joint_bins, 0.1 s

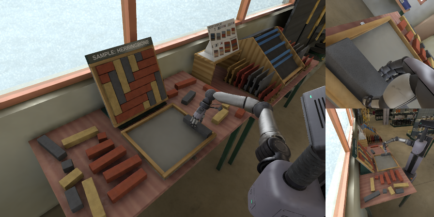R joints 103 94 67 78 -51 -75 -85, 383 -459 852, -1 1 -100, 49 87 0, 42, tips 12 12 105, 17 67 105, 3 67 105, -11 67 102. Torso joints 718. Base. Camera 394 427 1720, 18 -73 -66, -96 -29 6

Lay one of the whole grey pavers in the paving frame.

128 128 127 128 128 129 127 86 128 128 128 128 128 128 128 128 128 128 128 128 128 128 128 128
